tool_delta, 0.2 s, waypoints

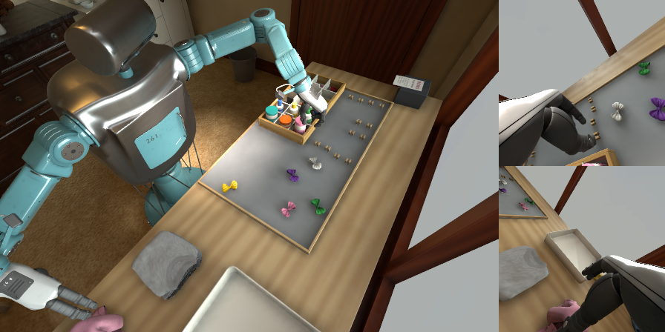R -419 551 79, 0 100 0, 90 0 -44, 96, tips 15 -12 123, 21 106 124, 4 106 125. L 176 613 623, -5 100 2, -93 -5 37, 14, tips 16 -27 125, 15 -67 125, 6 -43 74. Base. Camera 763, -5 81 59, 100 7 0

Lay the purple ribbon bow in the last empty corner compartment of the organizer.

R500500500t500500500 L556506514502501471500t500500500i500501500m500500500 B500500500
